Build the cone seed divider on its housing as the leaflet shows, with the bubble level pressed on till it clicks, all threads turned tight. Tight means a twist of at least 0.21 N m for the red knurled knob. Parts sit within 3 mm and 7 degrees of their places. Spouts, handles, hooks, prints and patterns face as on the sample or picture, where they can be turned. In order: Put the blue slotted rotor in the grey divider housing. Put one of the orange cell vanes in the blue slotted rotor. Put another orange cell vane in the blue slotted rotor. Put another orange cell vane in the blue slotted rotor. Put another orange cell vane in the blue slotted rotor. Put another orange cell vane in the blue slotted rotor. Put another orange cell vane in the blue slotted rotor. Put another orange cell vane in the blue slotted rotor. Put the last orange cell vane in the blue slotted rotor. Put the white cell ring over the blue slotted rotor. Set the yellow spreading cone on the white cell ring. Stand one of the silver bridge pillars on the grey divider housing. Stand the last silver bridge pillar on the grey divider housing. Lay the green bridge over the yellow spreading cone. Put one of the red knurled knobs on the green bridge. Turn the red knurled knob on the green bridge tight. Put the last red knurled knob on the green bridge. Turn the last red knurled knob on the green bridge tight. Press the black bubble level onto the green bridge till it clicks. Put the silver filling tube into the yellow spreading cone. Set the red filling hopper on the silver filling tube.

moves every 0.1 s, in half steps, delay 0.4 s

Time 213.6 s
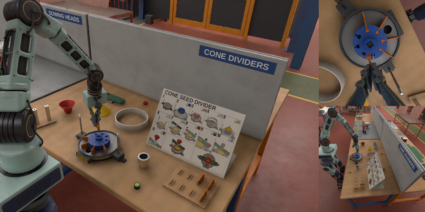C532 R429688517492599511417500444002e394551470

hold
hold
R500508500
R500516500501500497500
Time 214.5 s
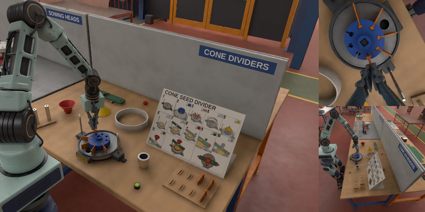C532 R427694518492599512416500446002e395554475

R497512504483500488500
R497522504487500491500
R499528503
R502526499
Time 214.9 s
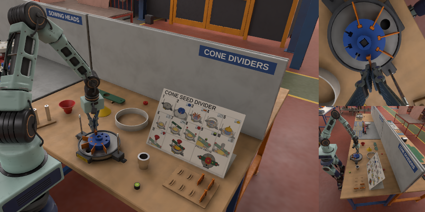C532 R427697518496600507416500446002e390557478

R502518499
hold
R498502501
hold
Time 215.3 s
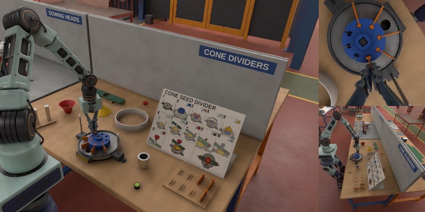C532 R427701519501600500416501446002e386563483

R500502500
R500502500498500501517
hold
hold
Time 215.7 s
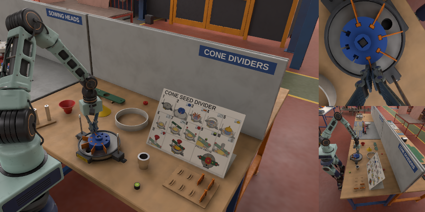C532 R427703519501600500416501446002e386563484

hold
hold
hold
R500486500
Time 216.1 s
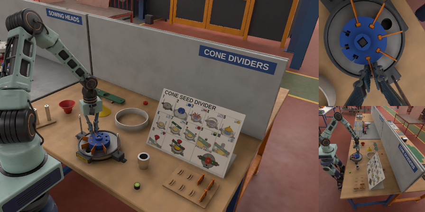C532 R426703519500600499416500446015e386564484

R502472499
R509454496500502500500
R522444490500504500500
R556450477500514500500
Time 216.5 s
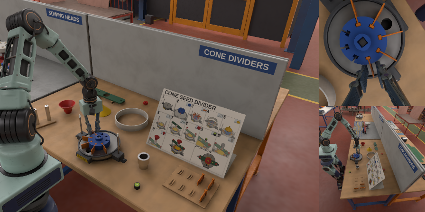C532 R426703519500600499416500446023e386564484

R585470465500522500500
R601488460500524500500
R603496457500526500500
R603500455500526500500
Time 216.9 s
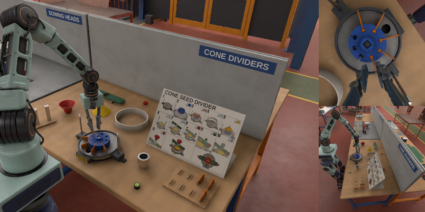C532 R432692516501600500413500450023e387557478

R605500456500526500500
R603500457500526500500
R601500456499526498500
R600500454499526498500
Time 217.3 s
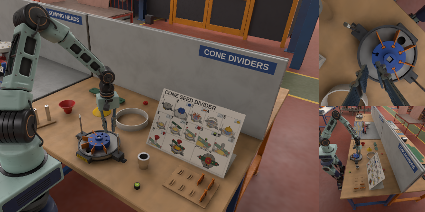C532 R454690507500600500405500468023e399558479

R600500454500526500500e560528509
R601500451500526500500e562530508
R602500449501526497500
R597500449501524497500
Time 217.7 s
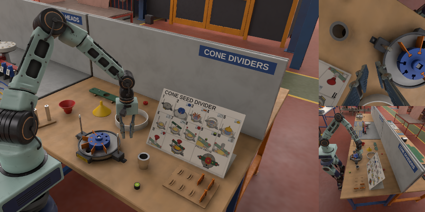C532 R477690498500600500401500487023e412563481

R596500445499524498500
R595500443500526500500
R595500443502526499500
R595500439501526497500
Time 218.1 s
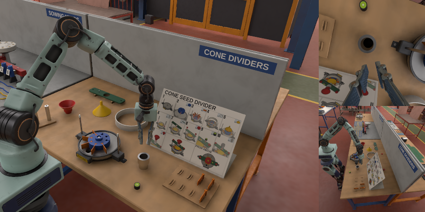C532 R496690488500600500400500504023e423568482

R594500437499526498500
R592500438499526498500
R590500439502526499500
R592500438502526499500
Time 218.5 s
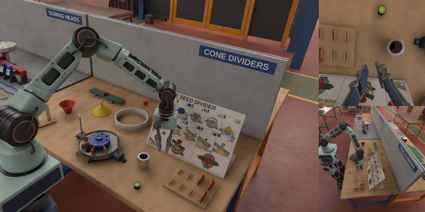C532 R516690476500600500403500523023e439575479

R590504439499524498500e567558454
R582518445499522498500e561564455
R567530454501520497500
R543534470501512497500
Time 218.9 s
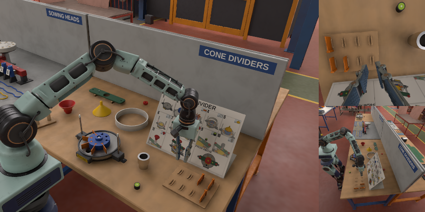C532 R536690462499600500409499541023e454585471

R518530487
R504518500
hold
hold
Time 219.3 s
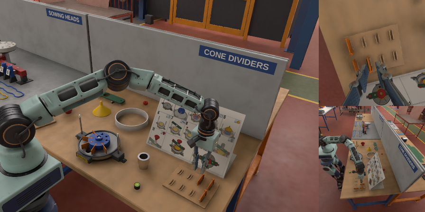C532 R553694451499600500417499555023e468598461

R500498500
hold
R500500500500502500500
R500506500
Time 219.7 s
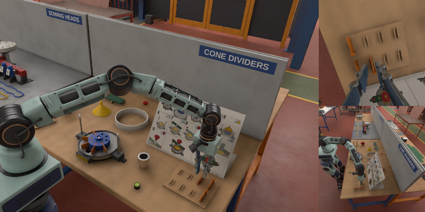C532 R554697450500600500417500556023e470602459

R500518500
R500532500
R500544500
R500544500
R500532500
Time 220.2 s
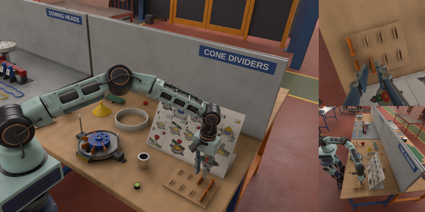C532 R554698450500600500417500556023e470602459

R500514500
R500504500
hold
R500500500500500500477
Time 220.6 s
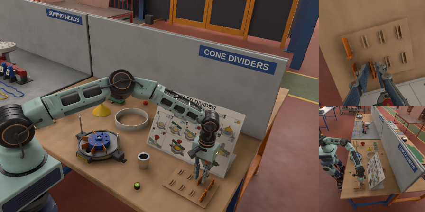C532 R554707450500600500417500556023e472607459

hold
hold
hold
hold
hold
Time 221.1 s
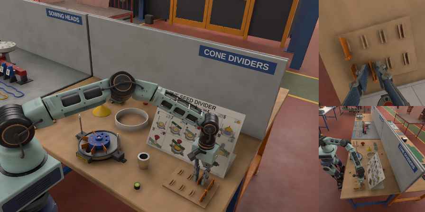C532 R554708451500600500417500556021e472607459

hold
hold
R500488500
R498472501
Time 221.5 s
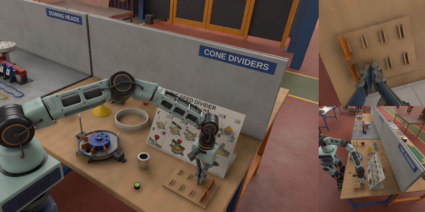C532 R554708451500600500417500556002e472607459

R489452505500492500500
R479444512500482500500
R469456519501472502500
R462480523501466502500
R459492526503464501500e468466526
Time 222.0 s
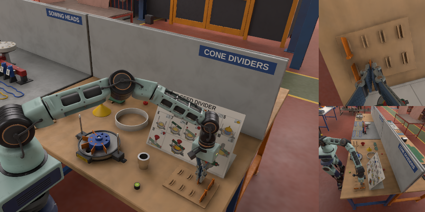C532 R553704451500600500417500556002e470603460

R459494524502464499500
R459494525500464500500
R459494524500464500500
R459496526500464500500
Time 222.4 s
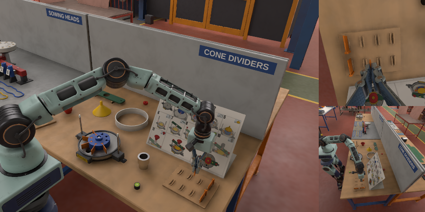C532 R548696454500600501408500539002e466595463

R459496526502464499500
R459496526503462501500
R459494524500464500500
R459494524500464500500
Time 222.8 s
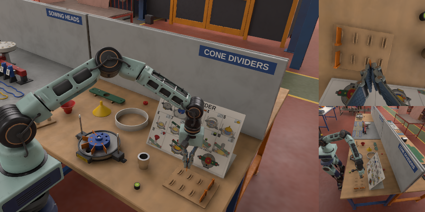C532 R539695460501600502401500513002e459588467

R458494527502462499500
R459496525502462499500
R457496525502464499500
R459494526500464500500
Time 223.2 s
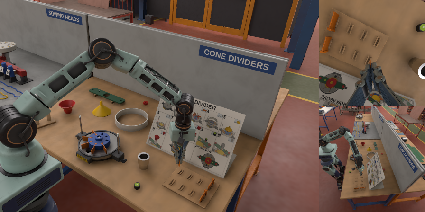C532 R530694465501600503401501486002e453581469

R461494525500464500500
R459496524502464499500
R459496524502464499500
R459494524502464499500
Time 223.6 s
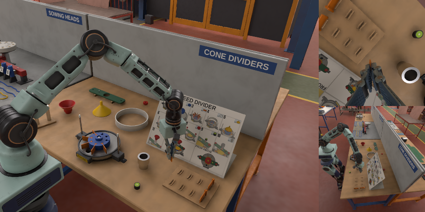C532 R520693471501600505409503459002e447574469

R458496527501462497500
R459496524501464497500
R459494525502464499500e473480500
R459494524502464499500e473482500
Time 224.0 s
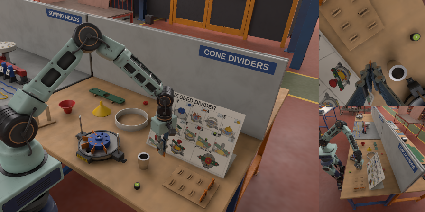C532 R511692477501600506426504433002e441567468

R458496527501464497500e476480496
R459496526501464497500
R459496526501464497500
R459496524501462497500
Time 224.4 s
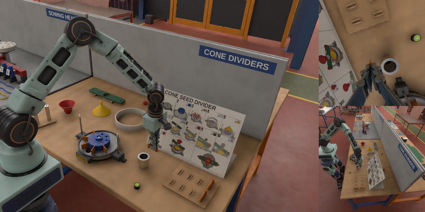C532 R501691482501600507447507415002e435562468

R459494524501462497500
R459494526501464497500
R459496524499464498500
R459496526501464497500
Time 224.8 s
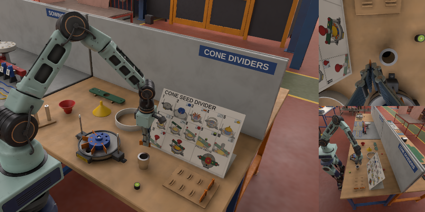C532 R492690488502600508473508404002e431558466

R457496525501464497500
R459494524501464497500
R459494524501464497500
R459496526501464497500
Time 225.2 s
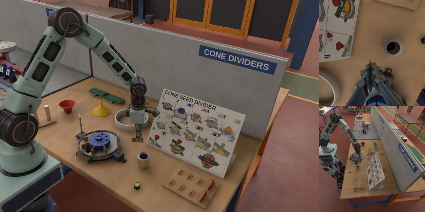C532 R483689493502600509500509400002e426554465

R459496526500464496500
R459496524500464496500
R459494524503464496500
R459494526503462496500
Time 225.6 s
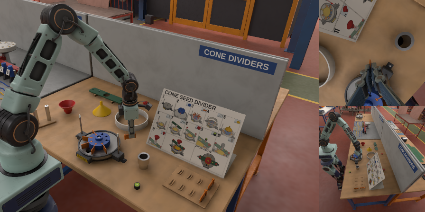C532 R474688499502599510527509404002e423552463

R459496526501462497500
R459496526500464496500
R459496524500464496500
R457494525500464496500
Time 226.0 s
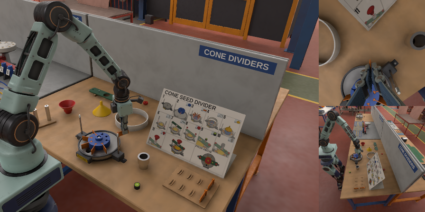C532 R466687503502599511550509414002e420550462

R457494525500464496500
R459496526500464496500
R461496525502464495500
R459496526502464495500
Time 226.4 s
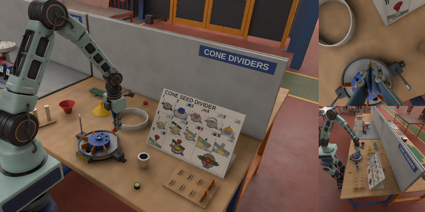C532 R457686509502599512572507431002e416549461

R459498524500464496500
R462514523501468497500
R468528520501472497500
R481534511501484497500
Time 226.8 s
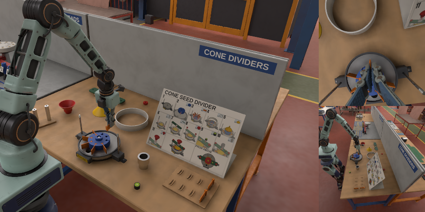C532 R447685515503599514590503456002e412547461

R493530503499494498500
R497520499500498500500
R500508500
R500504500
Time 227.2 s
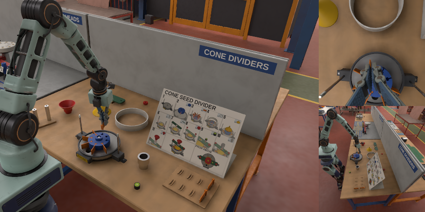C532 R440689520503599514597501478002e412549465

hold
hold
hold
R501506497
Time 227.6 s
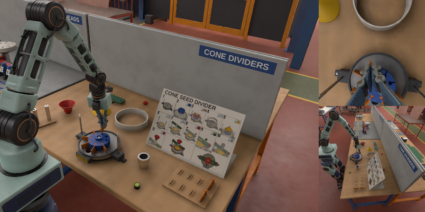C532 R439692520503599514598500479002e413551466

R501512497502498499500
R500514500
R500512500498500501500
R501510502494500501500
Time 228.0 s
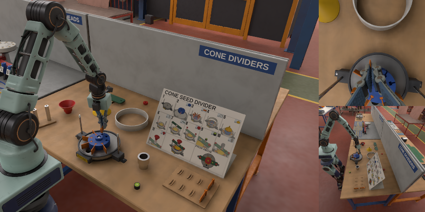C532 R439693520503599514598500479002e414551467

R502510504488500503500
R502510504482500504500
R501514506481500502500
R502522504487500502500
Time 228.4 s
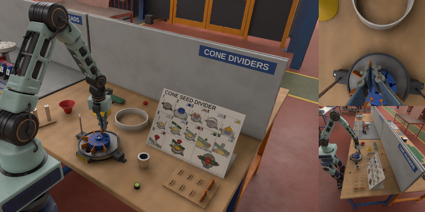C532 R439695520503599514598500480002e415552468

R501528502494500501500
R500526500
R498518501
R500510500
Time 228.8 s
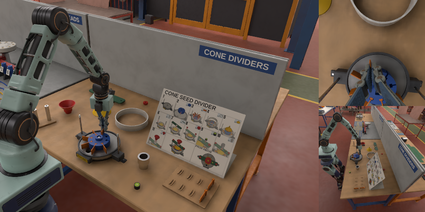C532 R439698521500600502598500480002e413556474

hold
hold
R500502500500500500517
hold
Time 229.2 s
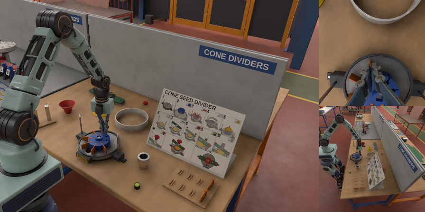C532 R440703521500600500598500480002e414560478

hold
hold
hold
hold
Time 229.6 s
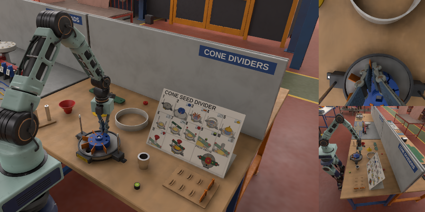C532 R440703521500600500598500480009e415561478

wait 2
R500486500
R501470497
R507452492
R521442483500502500500e489468463
R549452463500506500500e506472462
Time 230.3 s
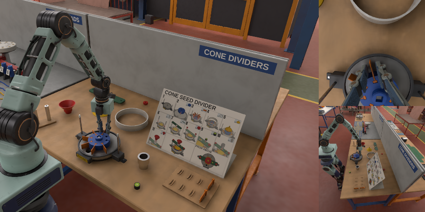C532 R440703521500600500598500480023e414560478

R570472442500508500500e526480463
R586490430500508500500e540490467
R590498428498508501500
R589500426498508501500
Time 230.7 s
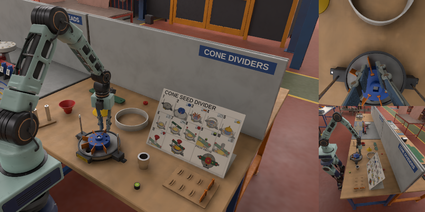C532 R443692518500600501598500479023e413554470

R589500426500508500500
R589500426500510500500
R586500430499510498500
R587500431499508498500
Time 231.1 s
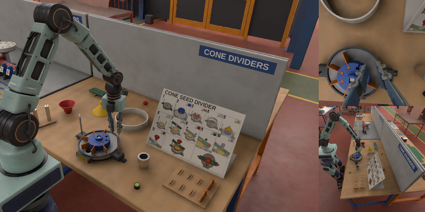C532 R459690506500600501596500473023e420552465

R586500430499508498500
R588500429500508500500
R589500426500508500500
R588500429499508498500
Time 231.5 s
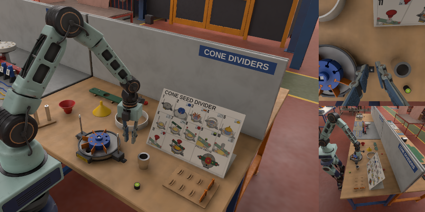C532 R480690488500600501594501466023e433554457

R584500430497510499500
R588500429499510498500
R588500429499508498500e547530477
R587500427499508498500e547534477
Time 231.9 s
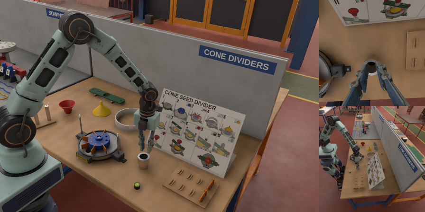C532 R499690472499600501592501461023e444557451

R584500430500508500500e548536475
R588500429500510500500
R588500429499510498500
R586502430499508498500
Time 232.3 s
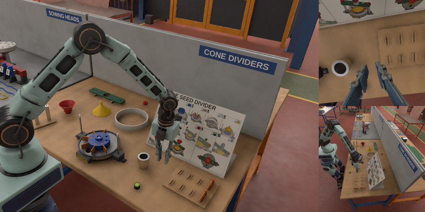C532 R516690459500600500589500455023e451562447

R584504430501508497500
R579518438501508497500
R566530448499506498500
R539534470499504498500
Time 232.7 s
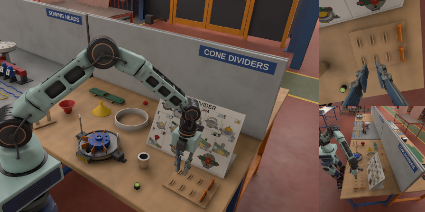C532 R535690444499600500586501449023e462571441

R516530488
R503516496
hold
hold
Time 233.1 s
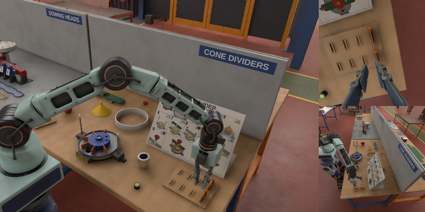C532 R551693430499600500583501445023e473585433

hold
hold
R500512500
R500524500
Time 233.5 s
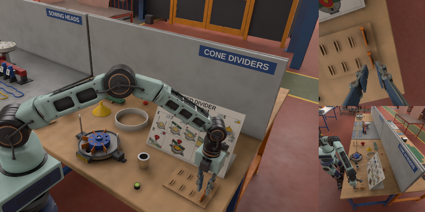C532 R553697428500600500583500444023e475588432

R500540500
R500544500
R500538500
R500524500
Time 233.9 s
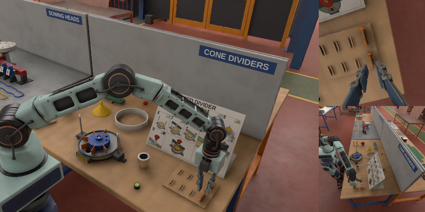C532 R553698428500600500583500444023e475589432

hold
hold
R500500500500500500477
hold
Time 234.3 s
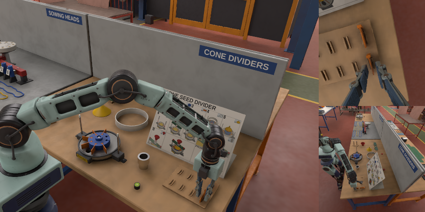C532 R553707428500600500583500444023e477594432

hold
hold
hold
hold
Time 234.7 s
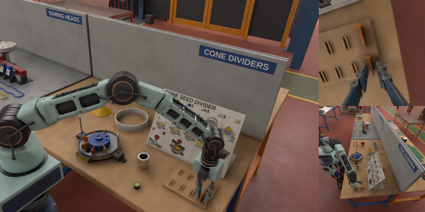C532 R553708428500600500583500444016e477594431

R500488500
R497472504500498500500
R487452515500492500500
R473444531500484500500
